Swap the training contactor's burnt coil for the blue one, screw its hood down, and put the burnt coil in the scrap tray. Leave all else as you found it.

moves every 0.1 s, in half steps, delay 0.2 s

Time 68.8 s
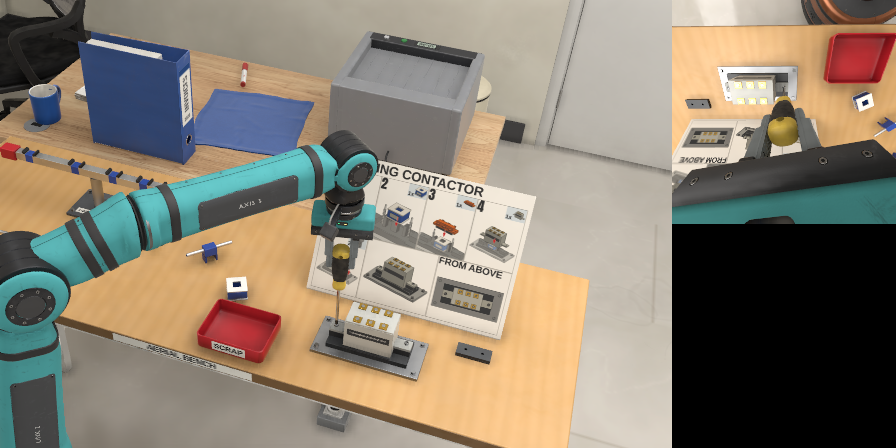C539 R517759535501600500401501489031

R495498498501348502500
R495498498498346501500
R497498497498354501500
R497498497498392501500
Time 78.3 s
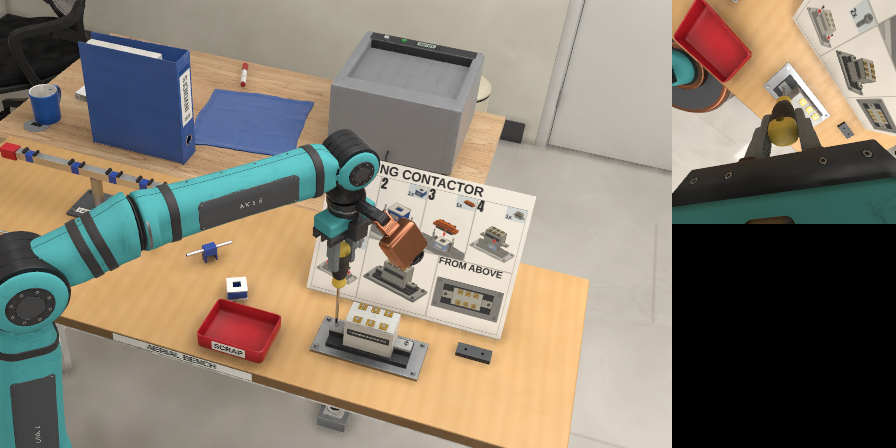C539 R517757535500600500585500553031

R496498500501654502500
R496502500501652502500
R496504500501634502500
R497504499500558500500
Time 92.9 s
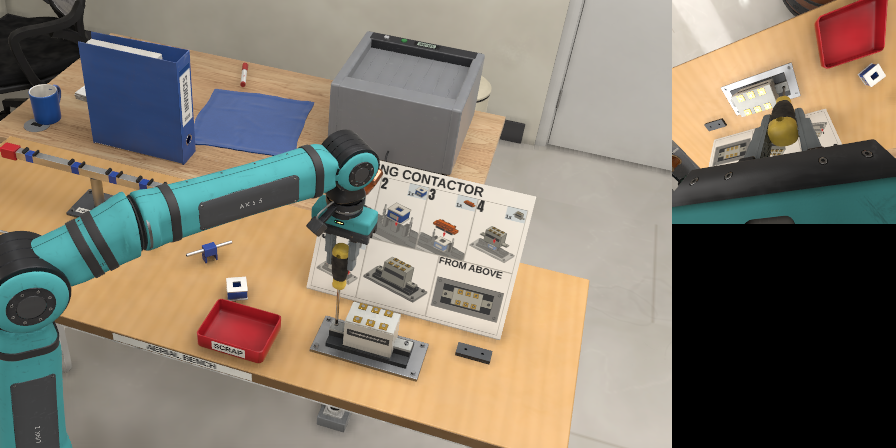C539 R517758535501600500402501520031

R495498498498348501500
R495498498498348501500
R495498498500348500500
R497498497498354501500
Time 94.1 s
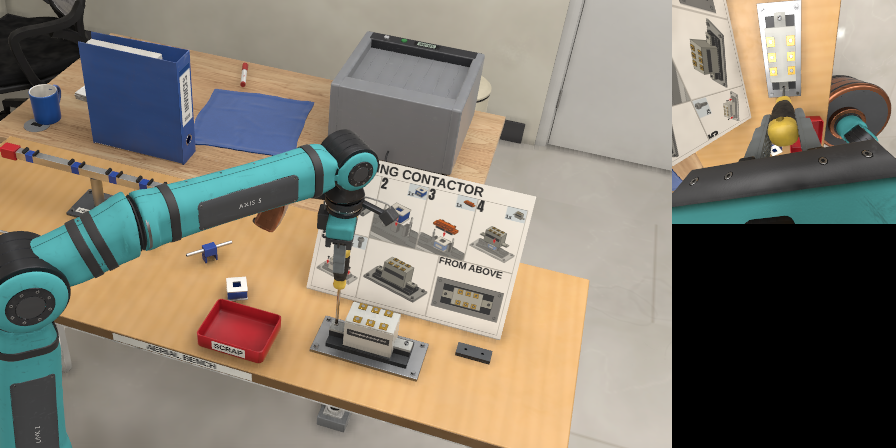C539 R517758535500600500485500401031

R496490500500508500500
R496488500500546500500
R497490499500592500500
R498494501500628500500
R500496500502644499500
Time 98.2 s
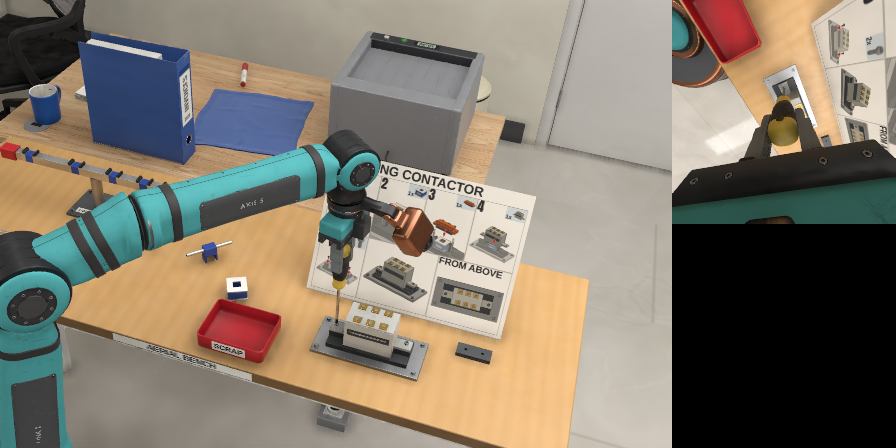C539 R517758535500600500529500596031

R496498500501346502500
R496498500501346502500
R496498500501348502500
R496498500501348502500
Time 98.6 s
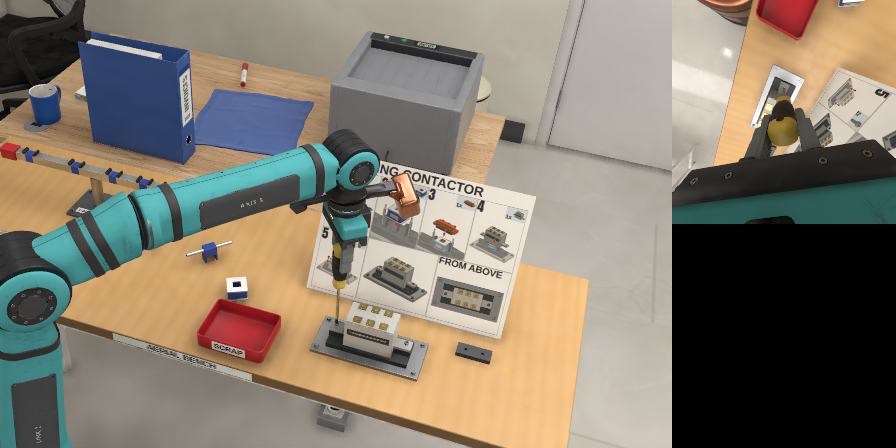C539 R517758535501600500448501586031

R496498500501348502500
R496498500500346500500
R496498500498346501500
R496498500498346501500
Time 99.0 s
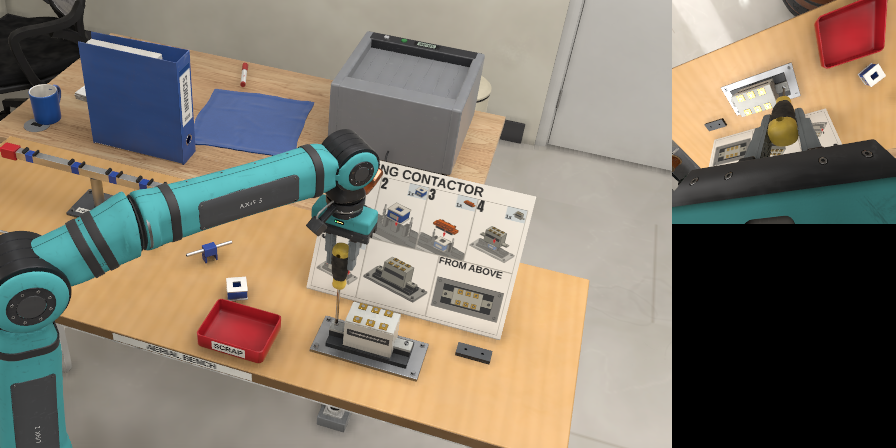C539 R517758535501600500402501520031

R496498500498348501500
R495498498500348500500
R495498498500348500500
R497498497500354500500
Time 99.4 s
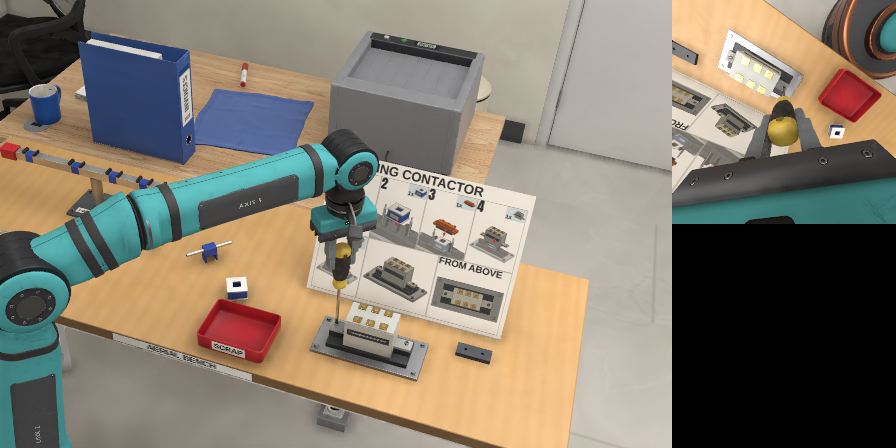C539 R517758535501600500420501441031

R497498499498392501500
hold
R497498499500474500500
R496498500500492500500
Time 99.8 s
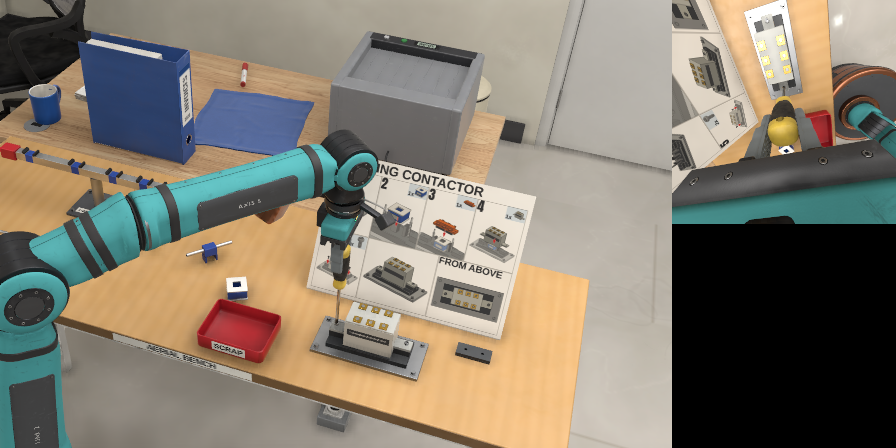C539 R517758535500600500479500402031

hold
hold
R497494499
R497490499501508502500
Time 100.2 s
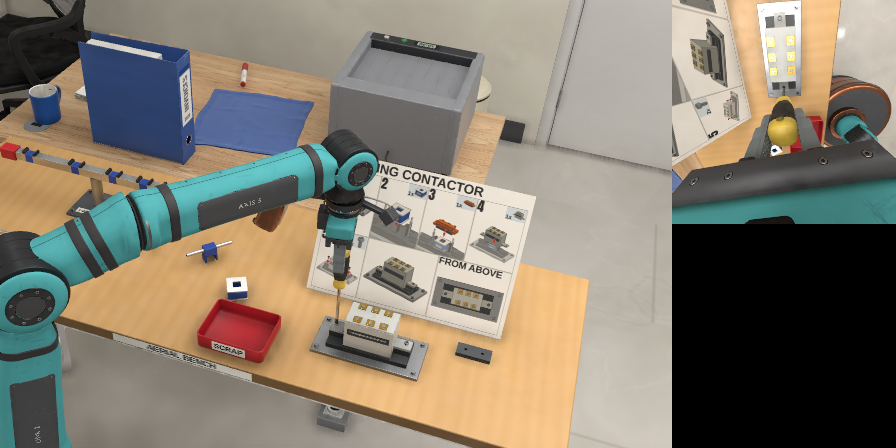C539 R516758535501600500485500401031

R497488499501546502500
R497490499501592502500
R497494499500628500500
R498496501500644500500
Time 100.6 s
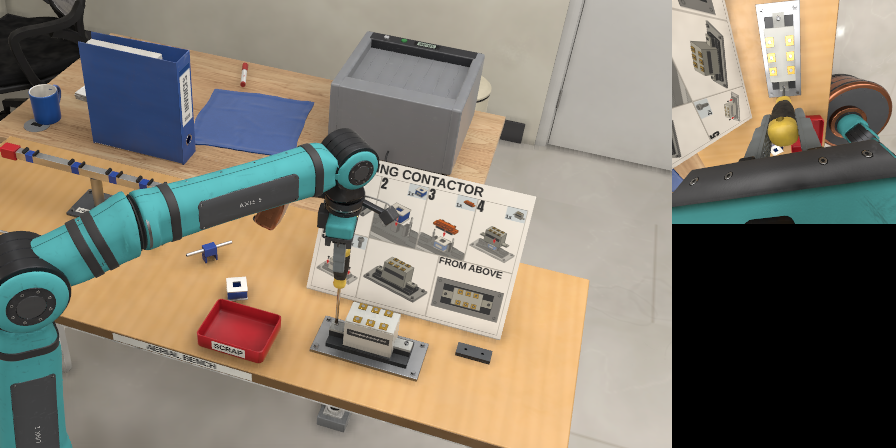C539 R516757535500600500474500403031

R498496501502650499500
R500496500502652499500
R499496498501652497500
R499496498499652498500
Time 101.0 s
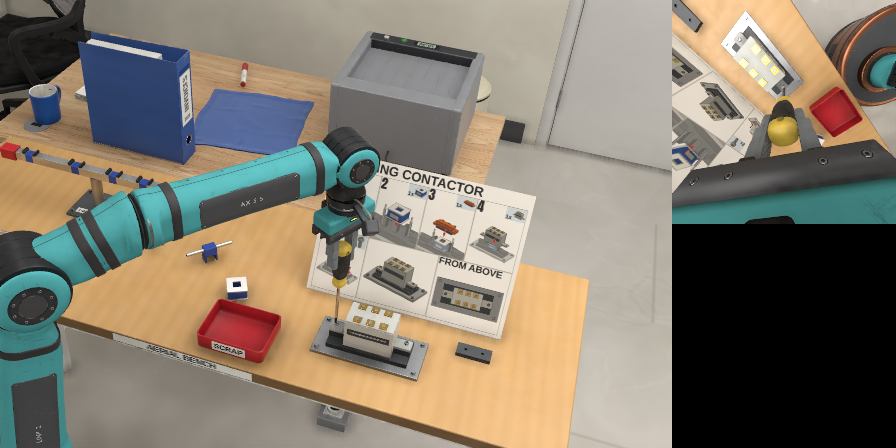C539 R517757535499600500414500448031

R499496498500652500500
R499496498500654500500
R499496498500654500500
R499496496499654498500
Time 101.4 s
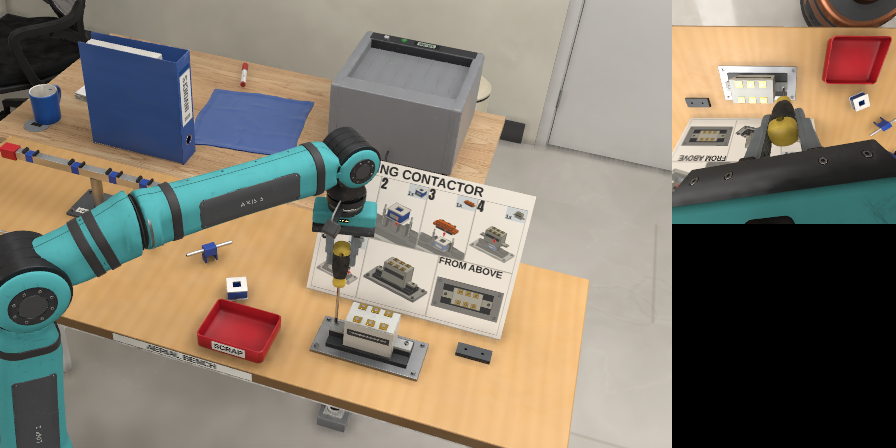C539 R517757535500600500404500528031

R497496497499652498500
R497498497499652498500
R497498497500652500500
R497498497500654500500
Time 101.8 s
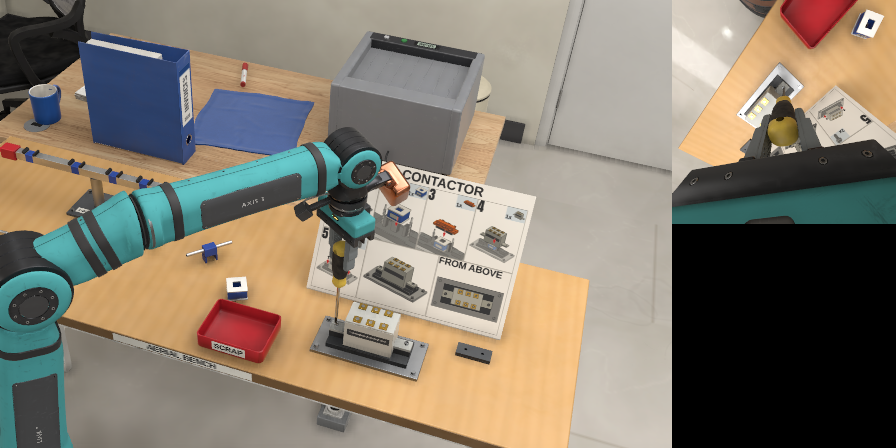C539 R517757535500600500457500590031

R497496497500654500500
R497496497500654500500
R497496497498654501500
R495496498498652501500
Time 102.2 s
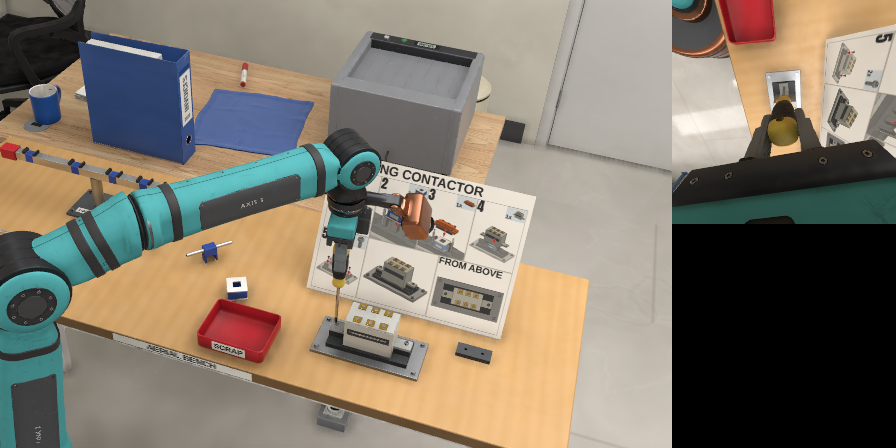C539 R517757535500600501537499593031

R496496500498652501500
R496496500500652500500
R496498500500654500500
R496498500501654502500
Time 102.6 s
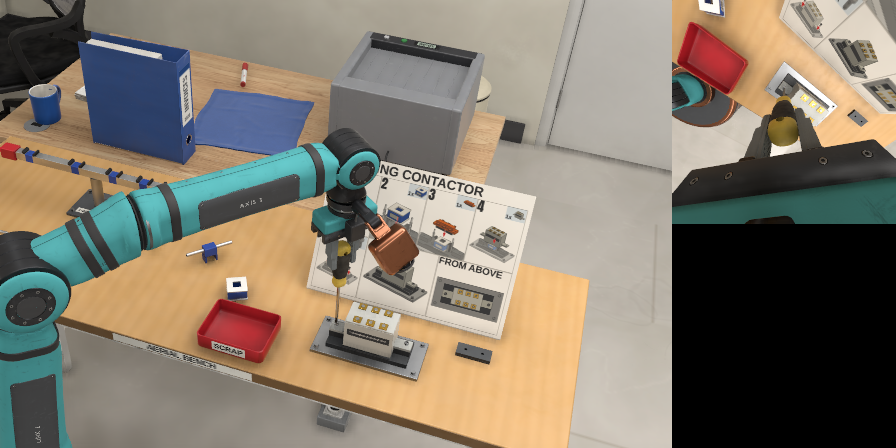C539 R517757535500600500594500535031

R496502500501652502500
R496504500501634502500
R496504500500558500500
R497502499500472500500
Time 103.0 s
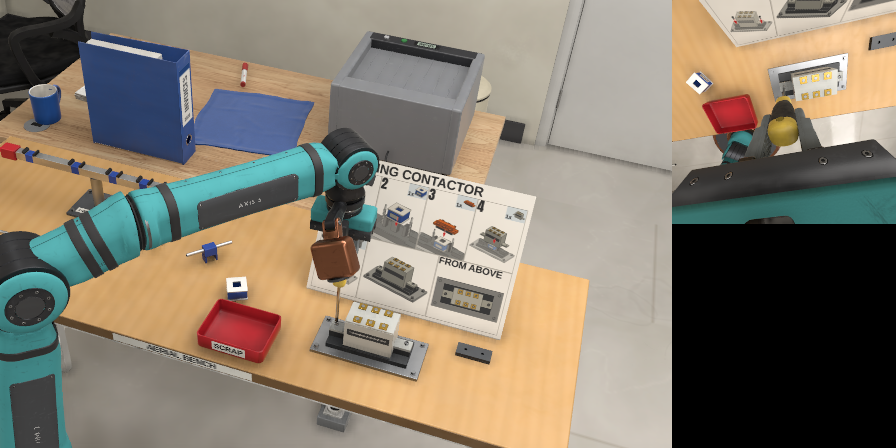C539 R517757535500600500589500454031

R497500499500400500500
R499500498500366500500
R499500498500352500500
R499500498500348500500
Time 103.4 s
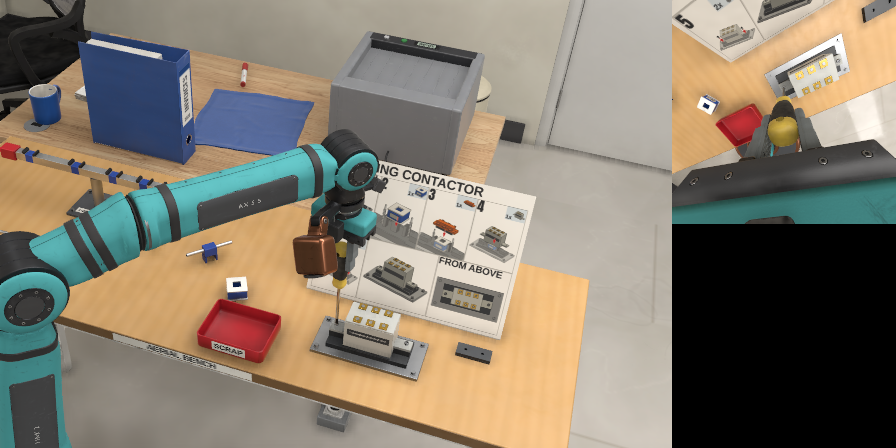C539 R517758535500600500593500464031

R497498499500346500500
R498498501500346500500
R498498501500346500500
R498498501500348500500
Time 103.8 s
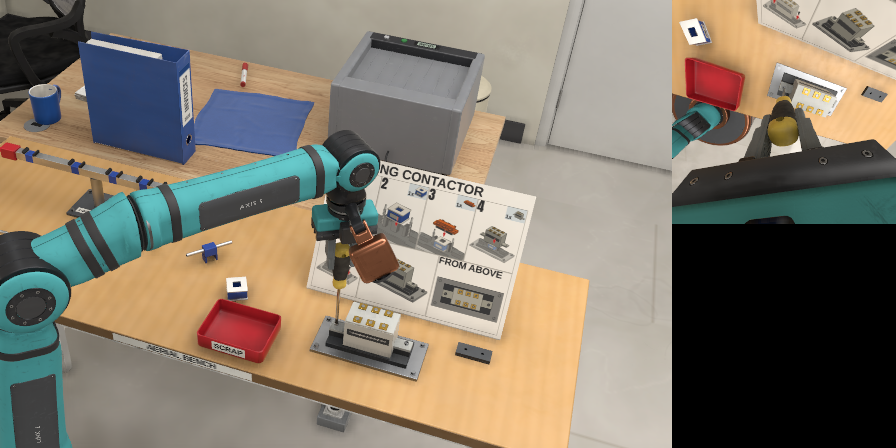C539 R517758535500600500590500544031

R498498501500348500500
R497498499500348500500
R496498500500346500500
R496498500501346502500
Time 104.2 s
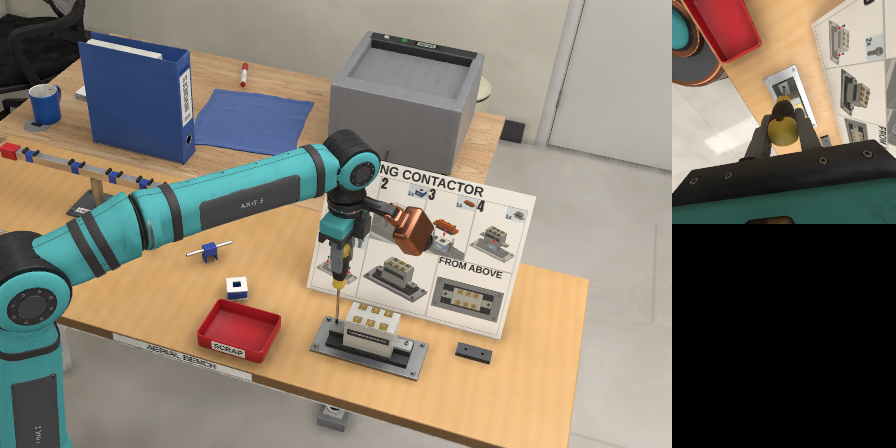C539 R517758535500600500529500596031

R496498501501346502500
R496498501501346502500
R496498500501348502500
R496498500501348502500
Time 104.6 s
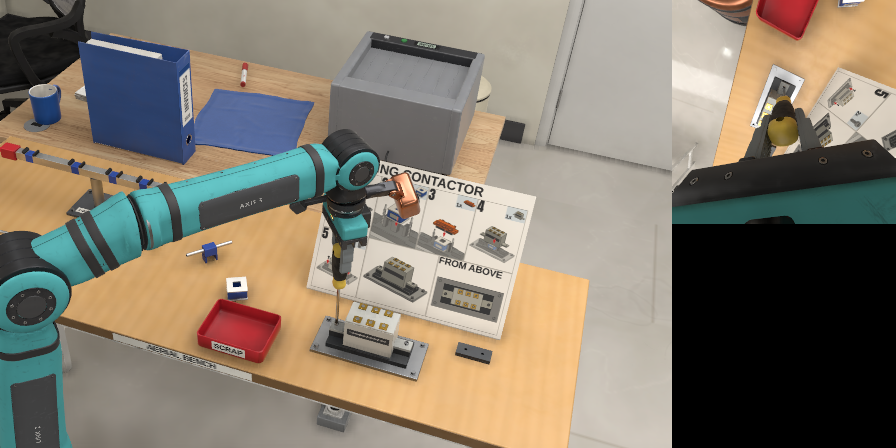C539 R517758535501600500448500585031

R496498500500348500500
R496498500500346500500
R496498500500346500500
R496498500498346501500
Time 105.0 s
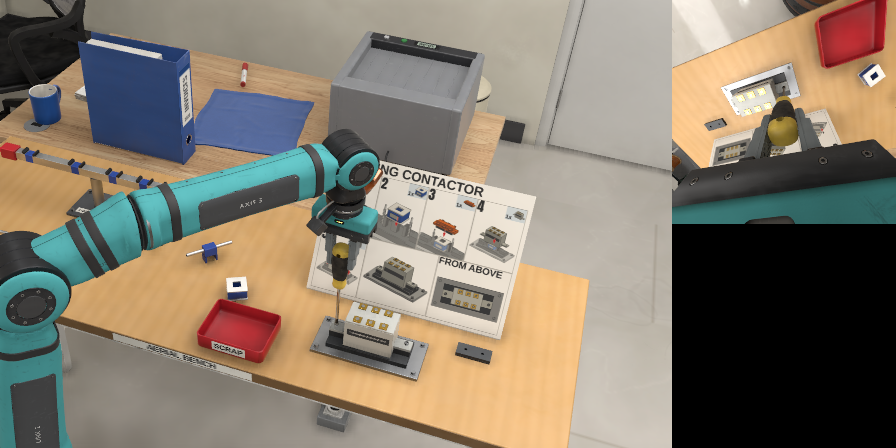C539 R517758535501600500402501519031

R495498498498348501500
R495498498498348501500
R495498498498348501500
R497498497500346500500
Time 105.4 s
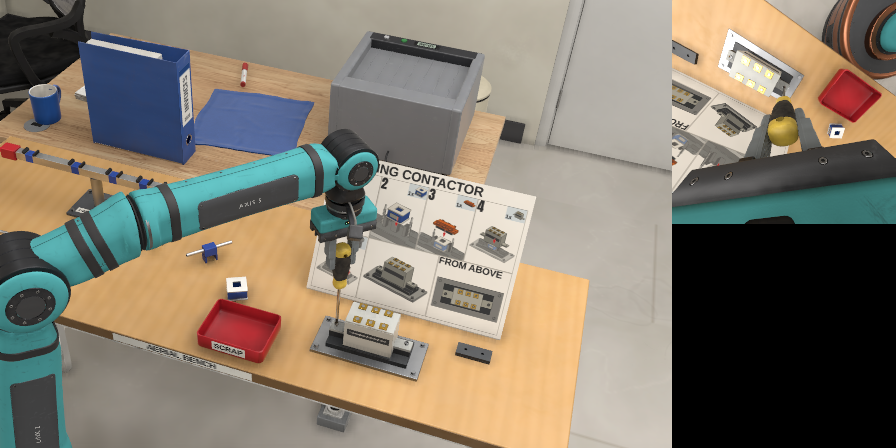C539 R517758535501600500420501440031

R497498497500346500500
R497498497500354500500
R497498497500394500500
R497498499498438501500
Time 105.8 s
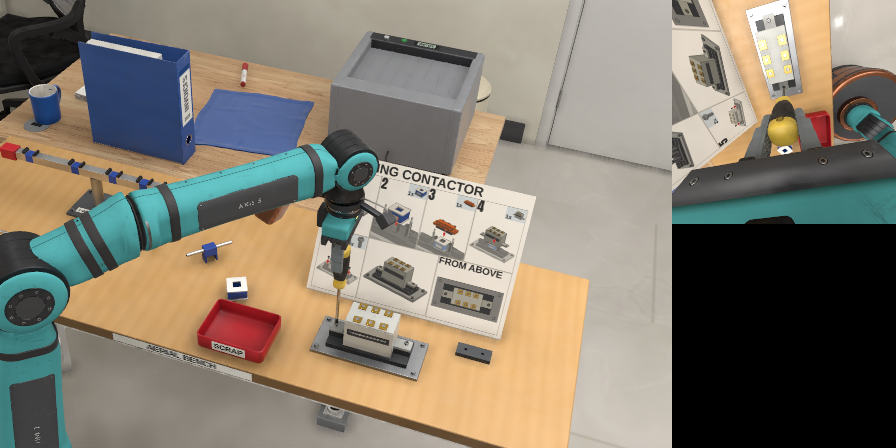C539 R517758535500600501490501400031

hold
hold
R496498500500498500500
hold
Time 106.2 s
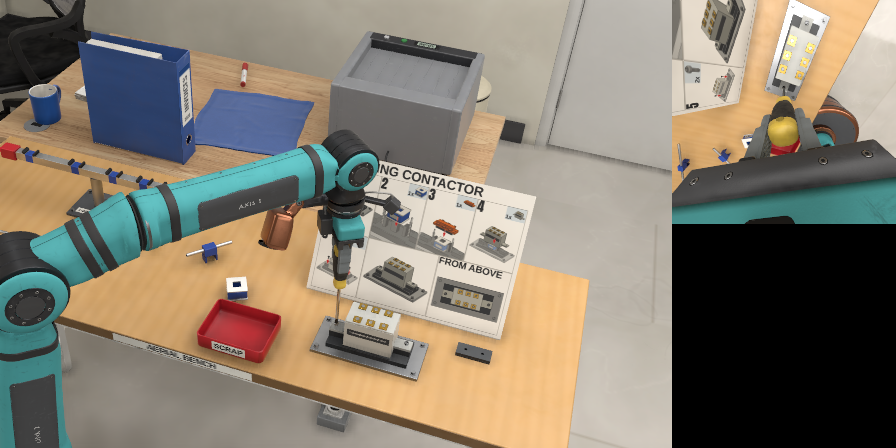C539 R517758535500600500526500404031

R496494500
R497476499
R497456499500506500500
R497442499500538500500
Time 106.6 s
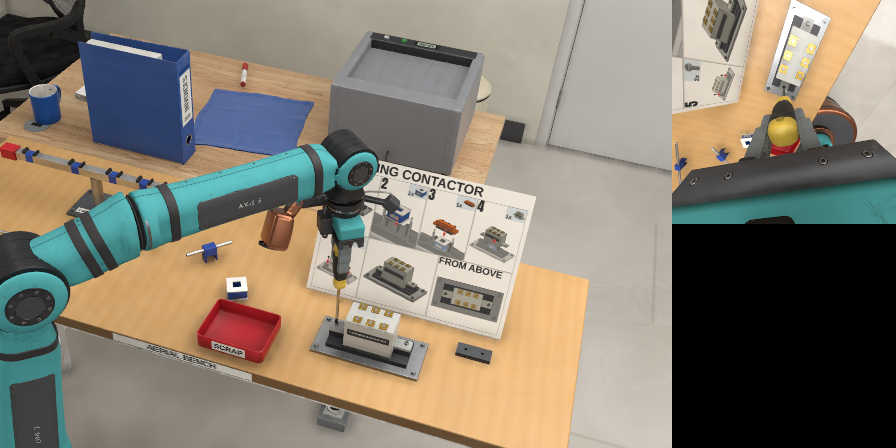C539 R516758535500600500527500404031

R499438498500576500500
R501444497500608500500
R505450496500626500500
R509454494502634499500
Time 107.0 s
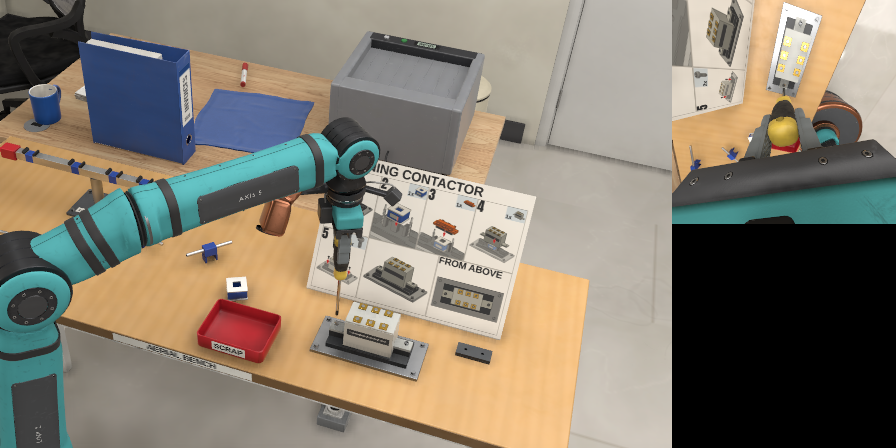C539 R517750535500600500504500400031

R510458494502638499500
R514460492502638499500
R518464491500636500500
R522468491500636500500
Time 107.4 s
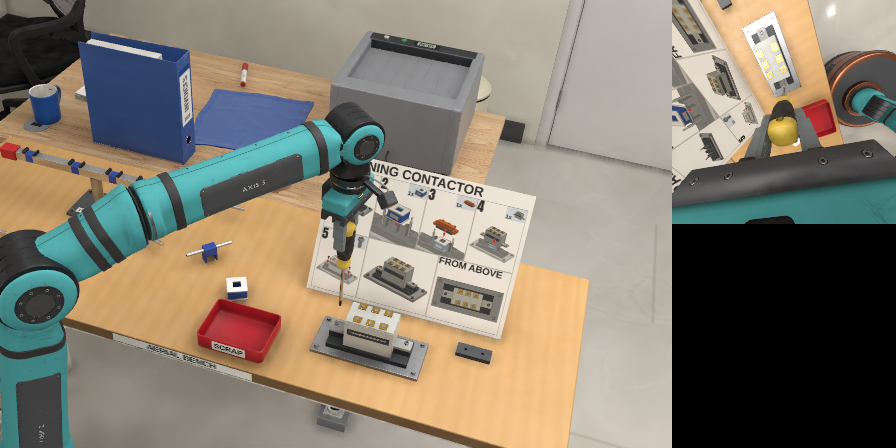C539 R518743534500600500437500422031

R526472490500636500500
R530476488499638498500
R532478487499638498500
R535482486499638498500
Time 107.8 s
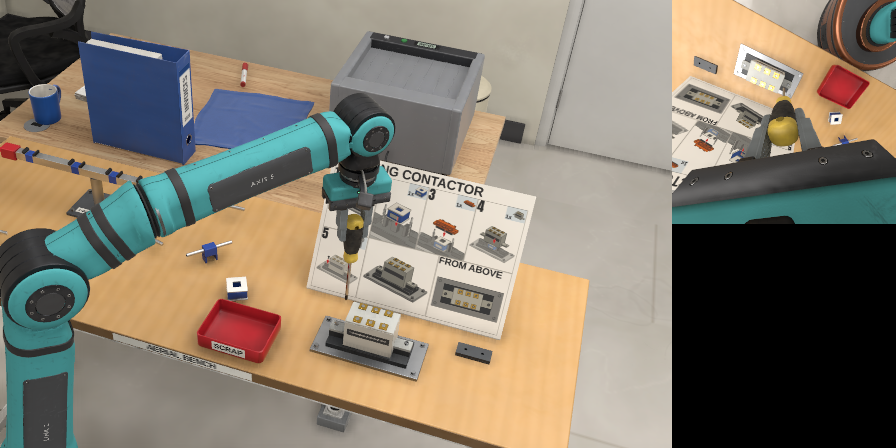C539 R522739533499600500401499485031

R539486484501638497500
R543488483499640498500
R545490482499640498500
R547490483500640500500
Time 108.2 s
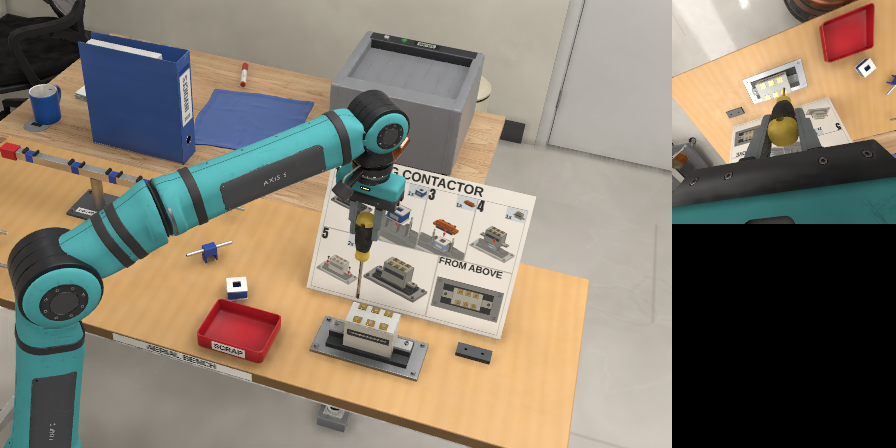C539 R528736531500600500418500557031

R547494483500638500500
R546496482500638500500
R543498483499638498500
R541502484497638499500
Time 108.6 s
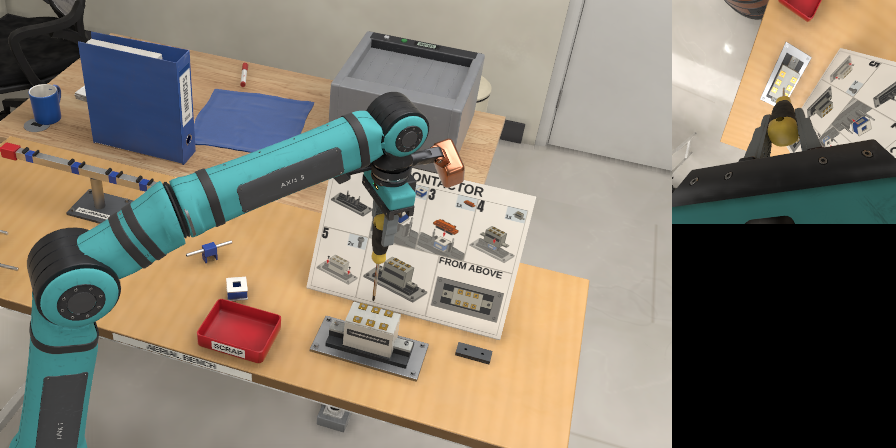C539 R536735529499600501480499598031

R537504485498638501500
R533508487500638500500
R532512487500638500500
R528516489500638500500
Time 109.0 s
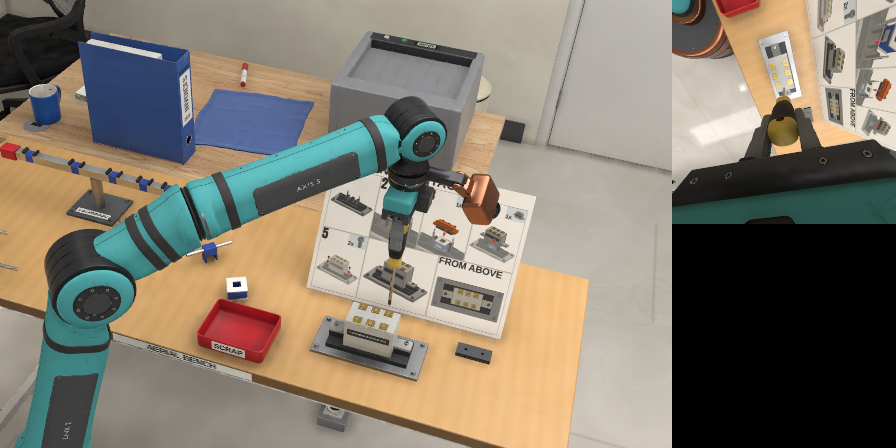C539 R543736526500600500552500585031

R524520490498640501500
R520524492500640500500
R519528493500640500500
R514532492500638500500
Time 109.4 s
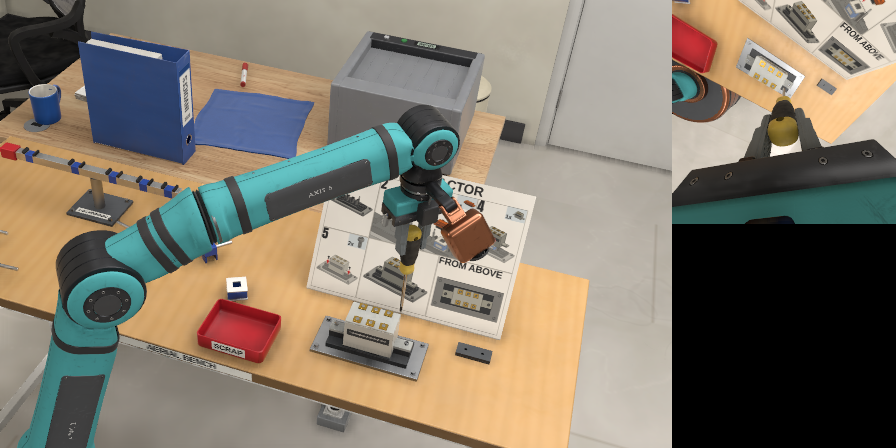C539 R547739525500600500596500527031

R510534494501634502500
R507534497501626502500
R504536499501612502500
R499540498500586500500
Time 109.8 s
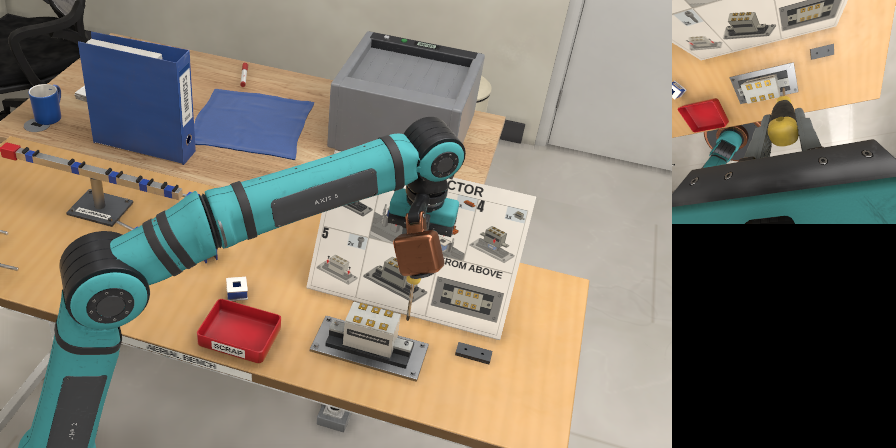C539 R550744524500600500589500454031

R497544499500558500500
R497542499500532500500
R497536499
R497530499
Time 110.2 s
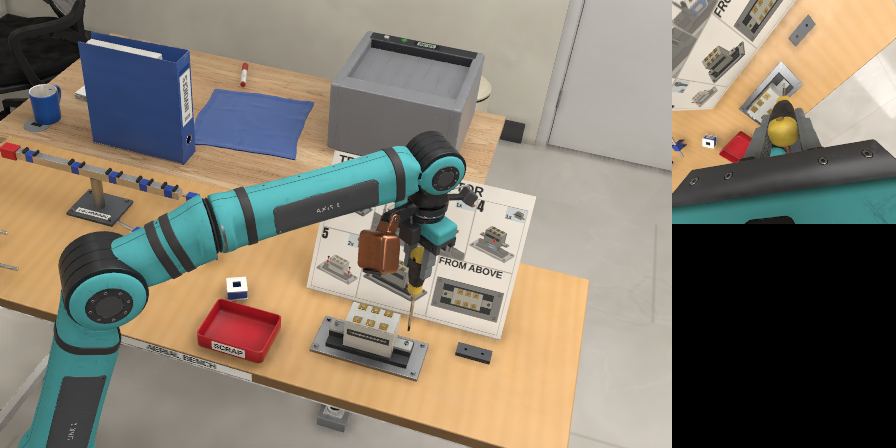C539 R551751524500600500559500419031

R497522497
R497516499
R497510499
hold
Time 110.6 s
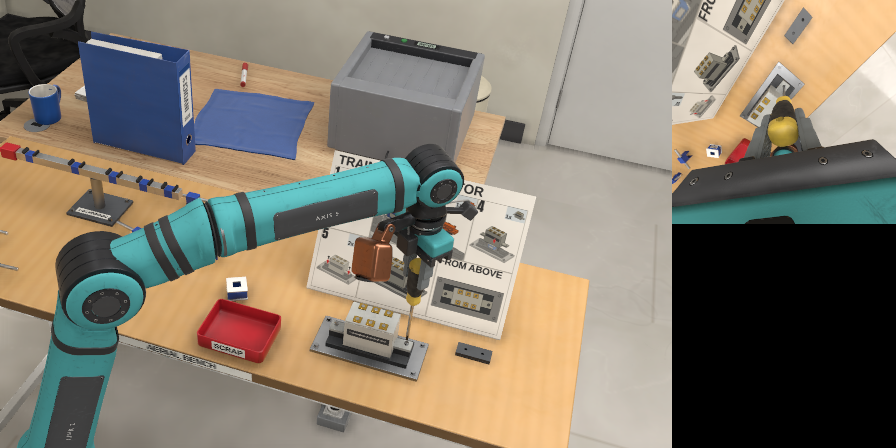C539 R551757524500600500556500417031

R496502500
hold
hold
R497500499
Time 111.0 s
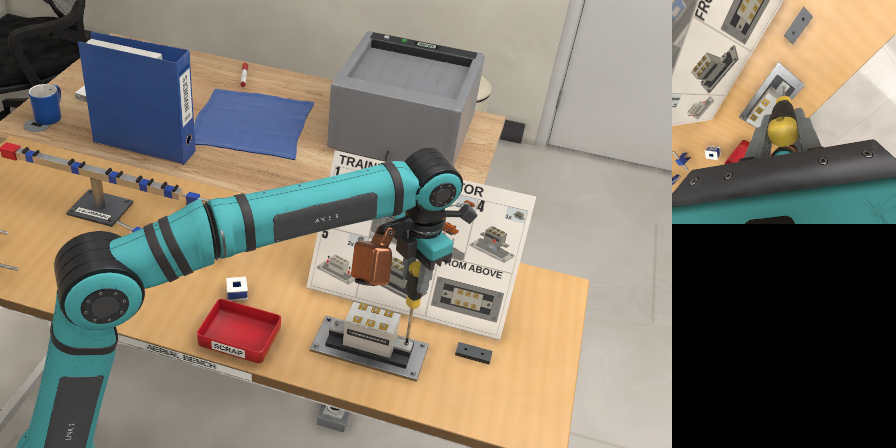C539 R551758524501600500556500417031

hold
R497500499500494500500
R497500499500456500500
R497500499500412500500
R499500498500376500500
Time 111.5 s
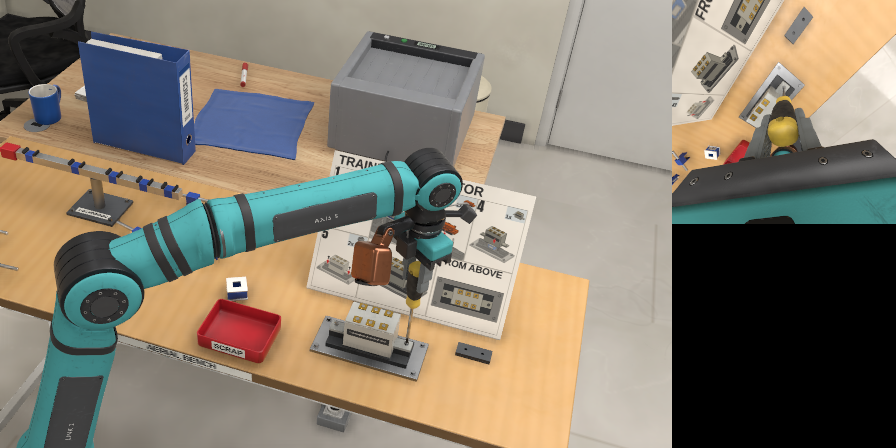C539 R551758524501600500560500420031

R499500498500356500500
R499500498500350500500
R497500499500346500500
R497500499500346500500
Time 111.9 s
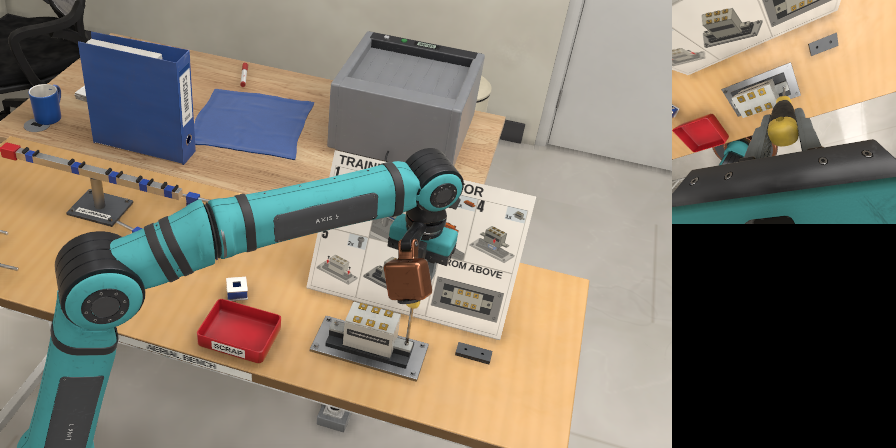C539 R551758523500600500597500478031

R497498499500346500500
R497498499500346500500
R498498501500346500500
R498498501500346500500
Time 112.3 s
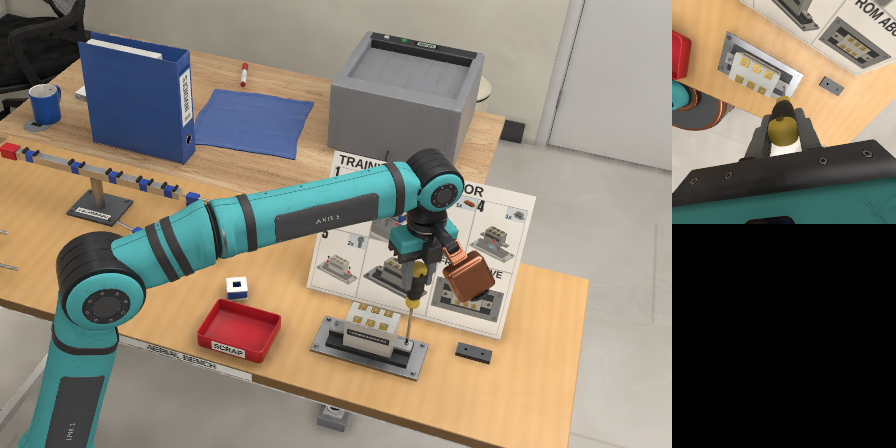C539 R551758523500600500582500557031

R498498501500346500500
R497498499500346500500
R496498500500346500500
R496498500500346500500
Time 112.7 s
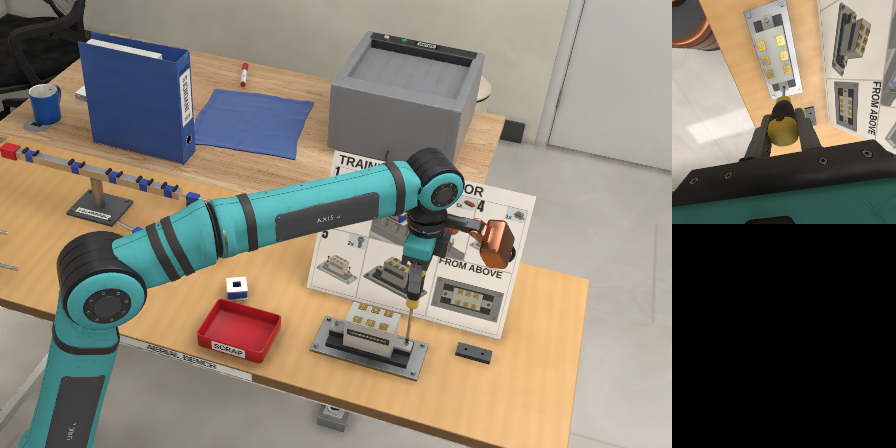C539 R552758524500600500513500599031

R496498501500348500500
R496498501501348502500
R496498500499348503500
R496498500501346502500
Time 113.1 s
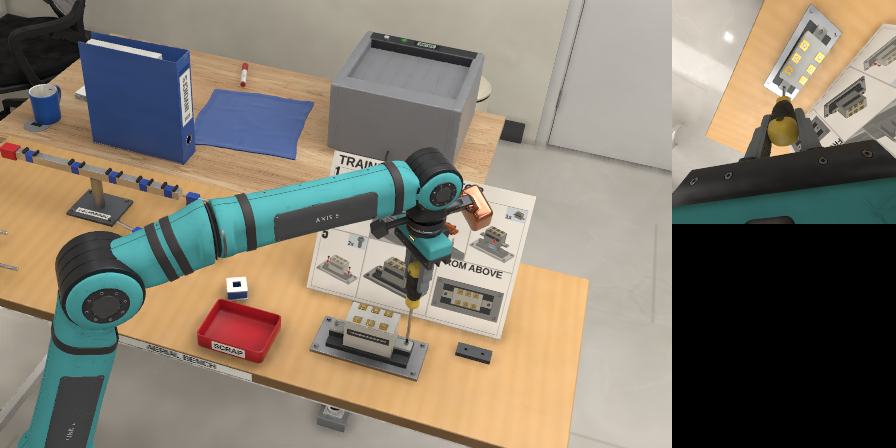C539 R551758524501600500435501576031

R496498500501346502500
R496498500501346502500
R496498500498348501500
R495498498498348501500
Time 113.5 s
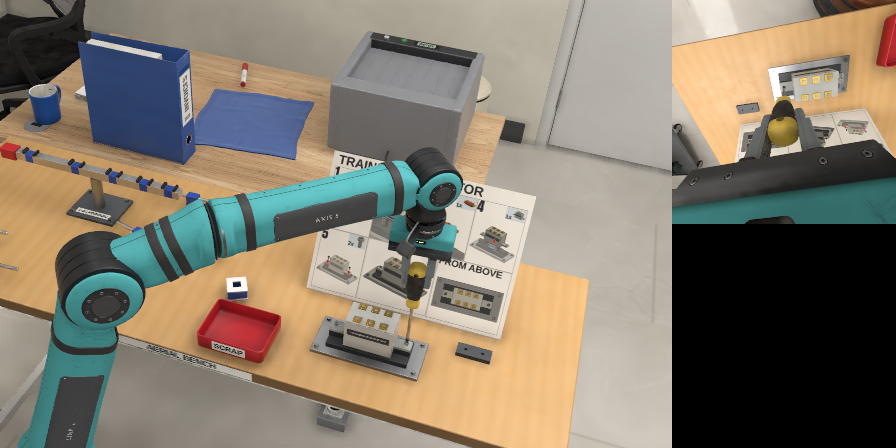C539 R551758524500600500400500503031

R495498498500348500500
R495498498500346500500
R497498497500346500500
R497498497498346501500
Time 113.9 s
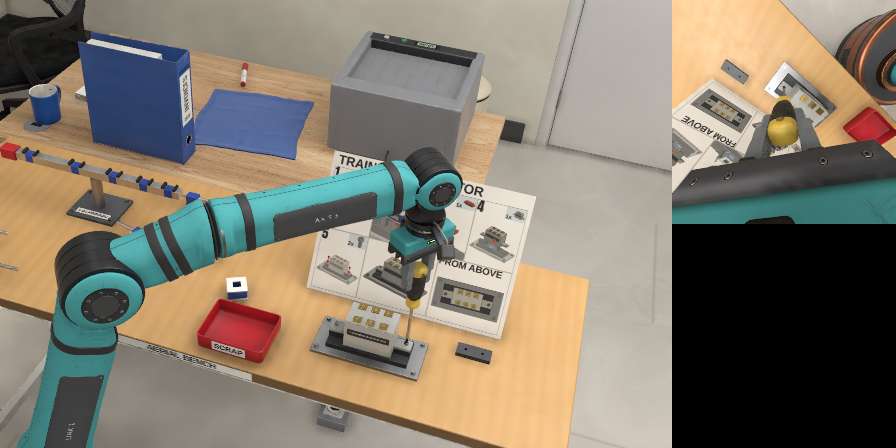C539 R551758524500600501430501429031

R497498497498354501500
R497498499498394501500
R497498499500438500500
hold
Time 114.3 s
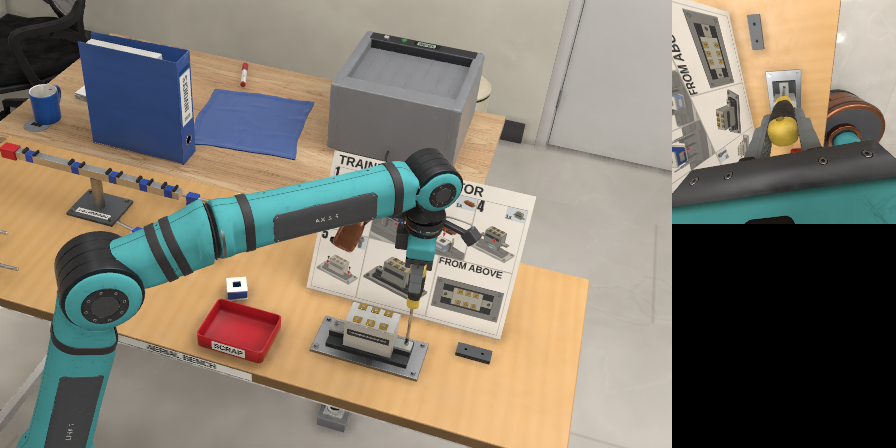C539 R551758524500600500501500400031

R496498500500492500500
hold
hold
R497478499
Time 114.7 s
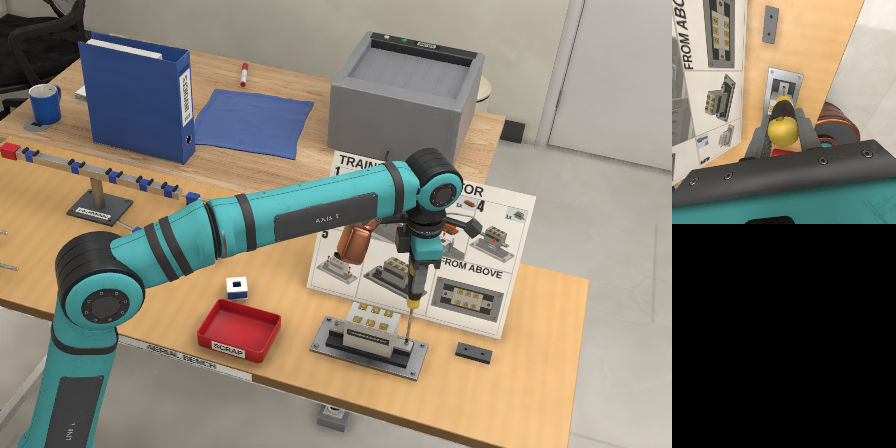C539 R551758524500600500512500401031

R496454500
R491416499500502500500
R479390502500506500500
R450382509500508500500
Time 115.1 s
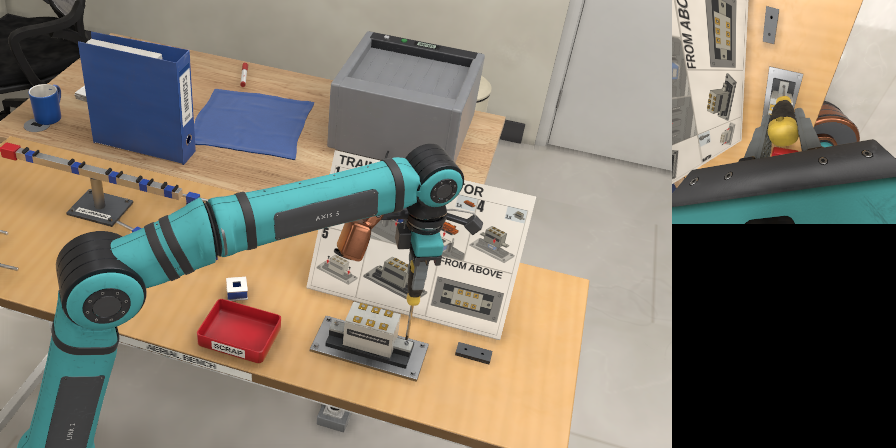C539 R551753524500600500512500401031

R417394518501512502500
R380426528501512502500
R352460535501512502500
R337492539501510502500
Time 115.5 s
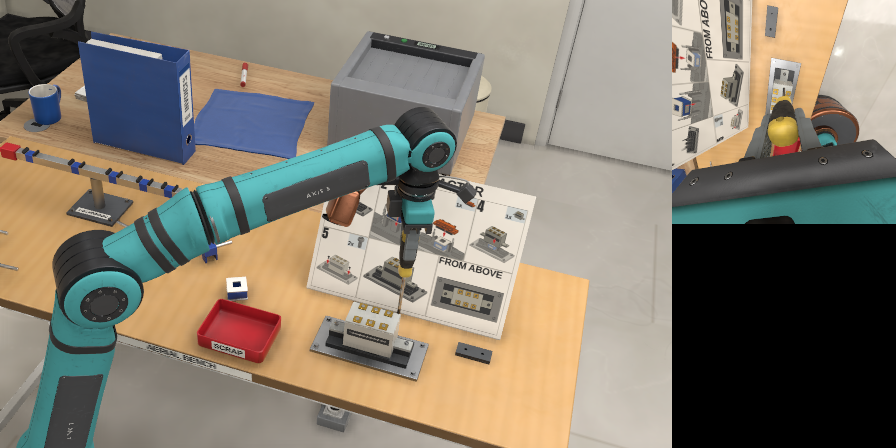C539 R541736526499600500506500400031

R331508539501510502500
R329518540501510502500
R327520541501510502500
R328522543501510504500
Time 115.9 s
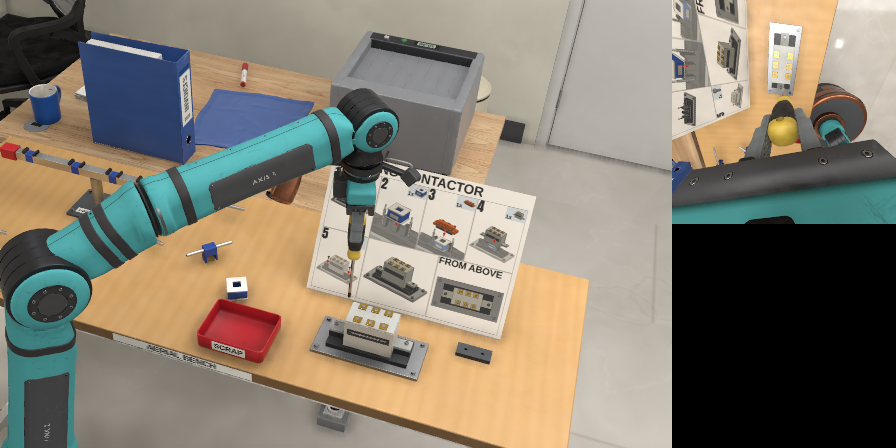C539 R515736533499600500500500400031

R327520541501510504500
R328522543501510504500
R327522541501510502500
R327522541501508502500
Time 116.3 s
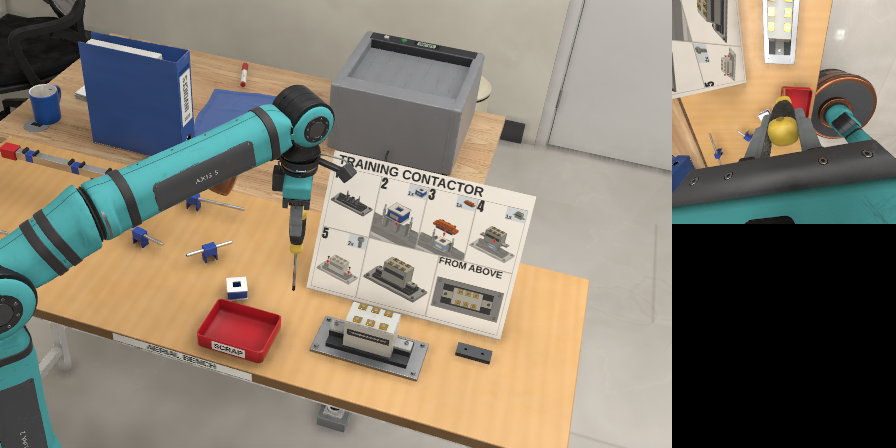C539 R489740540498600500495500400031

R327520541501508504500
R329520540501508504500
R329522542501510504500
R329522542501510504500
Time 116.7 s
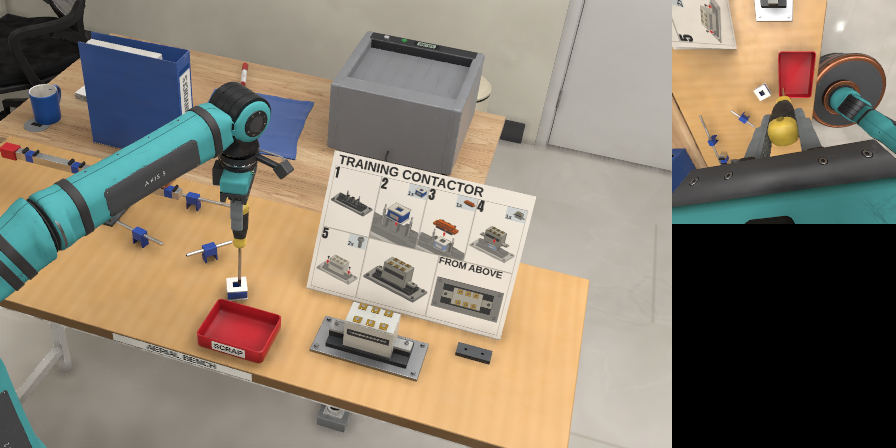C539 R462744546498600500490500401031

R329526542502510506500
R331540541504510516500
R339558538507510527500
R363584533510510548500
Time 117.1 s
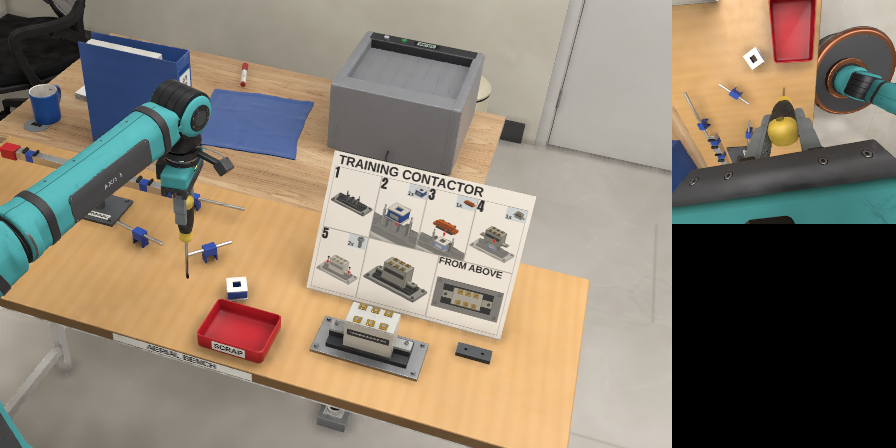C539 R436748553496600501484500401031

R390600527512510562500
R428604518513508564500
R455594511511506556500
R478572504508504538500
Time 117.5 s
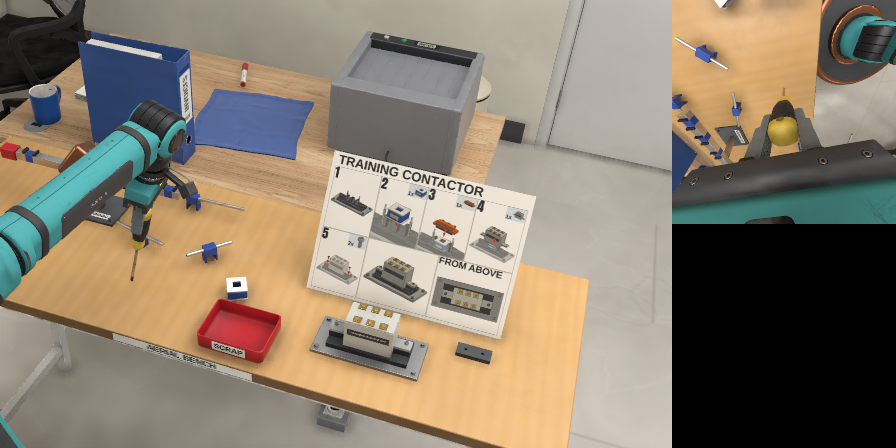C539 R417762558469595506479500402031

R490550502
R497528499503502507500
hold
hold
